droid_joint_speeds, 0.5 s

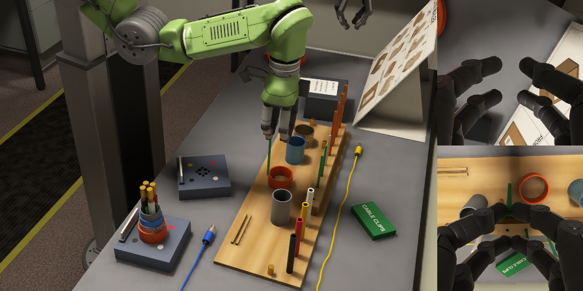R joints -14 -15 54 71 56 -143 -32, 462 -103 987, 1 0 -100, -21 98 -1, 1, tips 18 -9 147, 18 8 147, -18 6 146, -18 -6 146. L joints 54 37 -28 100 124 143 -75, 354 575 957, 0 -1 -100, 82 58 0, 15, tips 18 16 147, 18 -15 147, -18 -15 147, -18 15 147. Torso joints 846. Base. Camera 841 -904 1626, -44 66 -61, 83 55 0

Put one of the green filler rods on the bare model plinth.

[-0.08, -0.53, 0.08, 0.52, 0.11, -0.13, -0.52, 1.00, 0.000, 0.000, 0.000, 0.000, 0.000, 0.000, 0.000, 0.000, 0.000, 0.000, 0.000, 0.000, 0.00, 0.00, 0.00, 0.00, 0.00, 0.00, 0.00, 0.88, 0.000, 0.000, 0.000, 0.000, 0.000, 0.000, 0.000, 0.000, 0.000, 0.000, 0.000, 0.000, 0.000, 0.000, 0.000, 0.000]
